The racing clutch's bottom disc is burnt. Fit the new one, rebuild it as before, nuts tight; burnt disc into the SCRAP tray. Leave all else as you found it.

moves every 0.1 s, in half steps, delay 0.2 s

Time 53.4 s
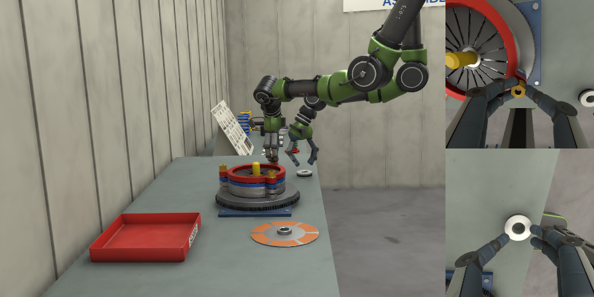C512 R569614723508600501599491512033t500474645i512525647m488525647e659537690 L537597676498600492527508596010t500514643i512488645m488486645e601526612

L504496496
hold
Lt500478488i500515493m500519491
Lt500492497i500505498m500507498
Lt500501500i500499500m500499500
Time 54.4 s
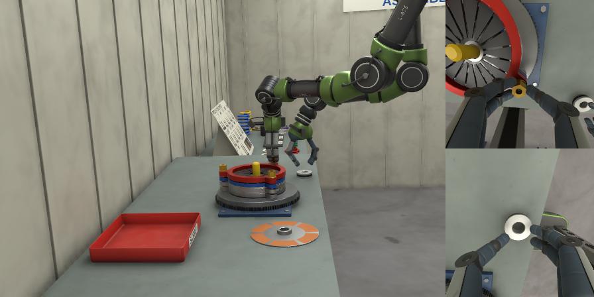C512 R569614723508600501599491512033t500474645i512525647m488525647e659537690 L537597676498600493520507598016t500518644i512486645m488484646e602527611

Lt500505501
Lt500502501i500497501m500498501
L500498498500506500500m500499501
L502496498500546500500
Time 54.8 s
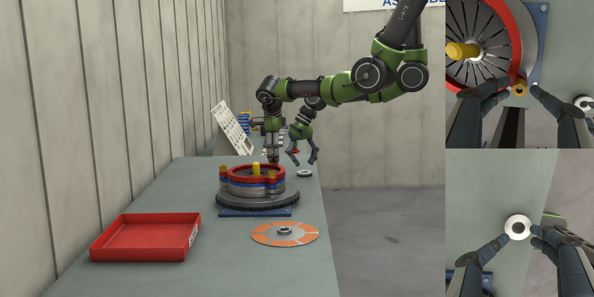C512 R569614723508600501599492512033t500474645i512525647m488525647e659537690 L537597676498600493520507598033t500526645i512475646m488476646e603527611

L504494498500590500500
L504494498500626500500
L504494498500642498500
L504496498500650498500
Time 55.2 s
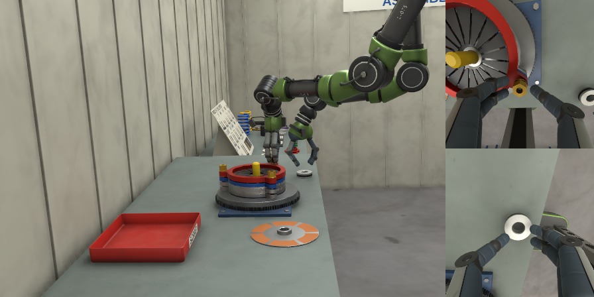C512 R569614723508600501599492512033t500474645i512525647m488525647e659537690 L537597676497600493538508592034t500526645i512475647m488475647e600526612

L504496498500652498500
L506496498500652498500
L506494496500652496500
L506496496500650496500
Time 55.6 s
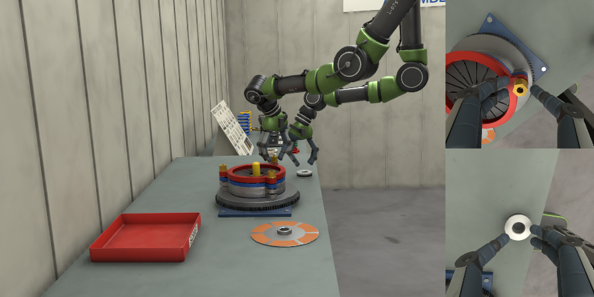C512 R569614723509600501599491512033t500474645i512525647m488525647e659537690 L537596676492600497593509536034t500526645i512475647m488475647e592518619

L504496496500650496500
L504496496498652498500
L504496496498652498500
L502496496498652500500
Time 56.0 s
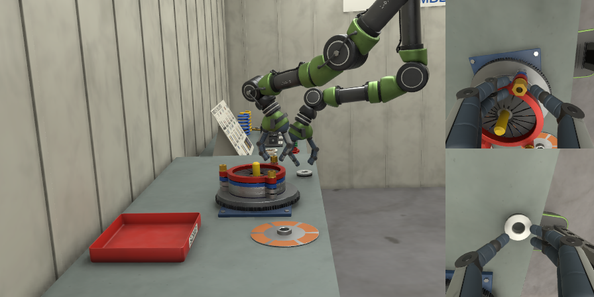C512 R569614723508600501599491512033t500474645i512525647m488525647e659537690 L537596675493600504589508456034t500526645i512475647m488475647e587511627

L502496496498652500500
L502498496498652500500
L502498496498652500500
L500498494496652500500
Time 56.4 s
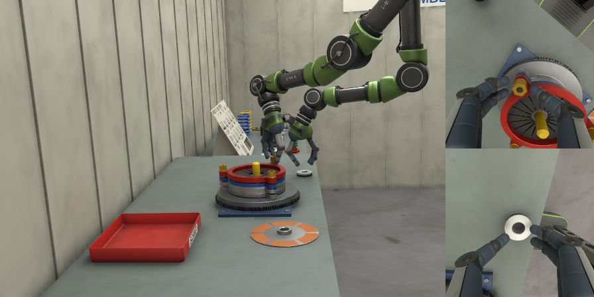C512 R569614723508600501599491512033t500474645i512525647m488525647e659537690 L537596676498600508527508404034t500526645i512475647m488475647e592513629

L500498496498652502500
L500500496498652502500
L500502496498644502500
L500502496498606504500
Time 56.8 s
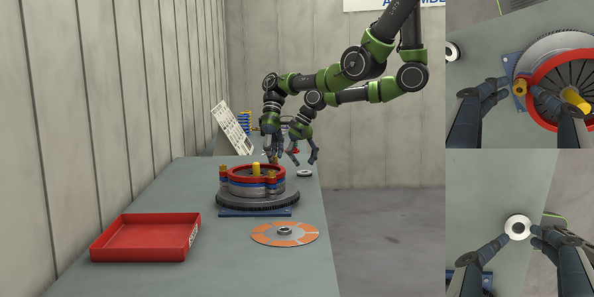C512 R569614723508600501599492512033t500474645i512525647m488525647e659537690 L537596676505600507447508416034t500526645i512475647m488475647e601521624

hold
hold
L502498498
L502498498500502500500
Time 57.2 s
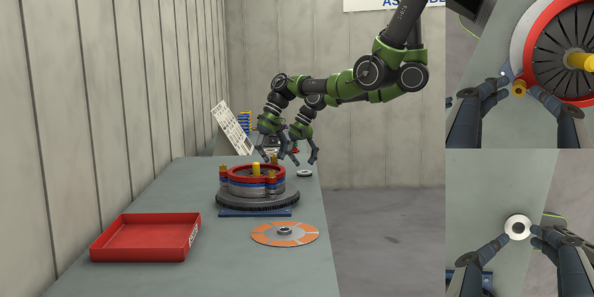C512 R569614723508600501599492512033t500474645i512525647m488525647e659537690 L536597675507600502407507465034t500526645i512475647m488475647e607527617

hold
hold
Lt500496500i500504500m500505500
Lt500488500i500512500m500512500
Li500512500m500512500
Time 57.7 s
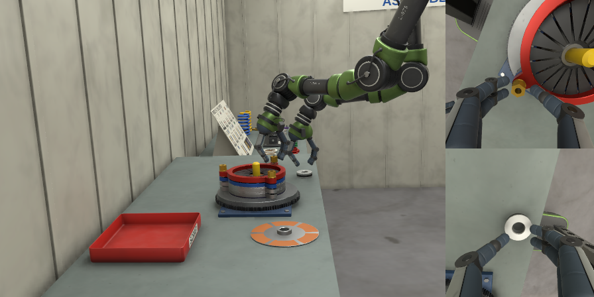C512 R569614723508600501599491512033t500474645i512525647m488525647e659537690 L536596676506600502406507468034t500526645i512475647m488475647e607527617

Lt500494500i500505500m500505500
Lt500492497i500506498m500507497
Lt500480489i500515493m500517492
Lt500470481i500525487m500526487
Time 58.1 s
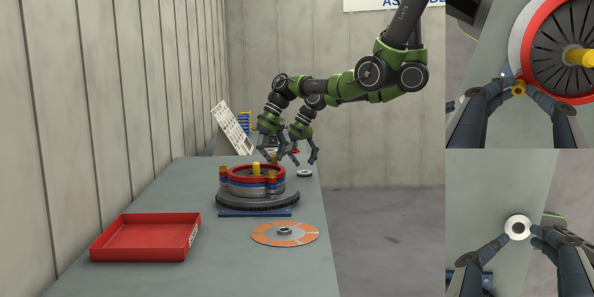C512 R569614723508600501599492512033t500474645i512525647m488525647e659537690 L536596675506600502406507468016t500517646i512484647m488484647e607527617

Lt500469481i500524488m500526487
L504496498500494500500i500524488m500527487
L506496498500462500500
L506496498500424500500
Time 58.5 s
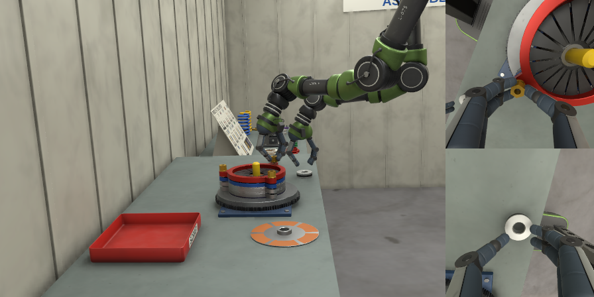C512 R569614723509600501599491512033t500474645i512525647m488525647e659537690 L536597675507600502406507468010t500513643i512487645m488486646e607527617

L508496497500388500500m500526487
L508496497500368500500
L508496497500358502500
L508496497498354500500
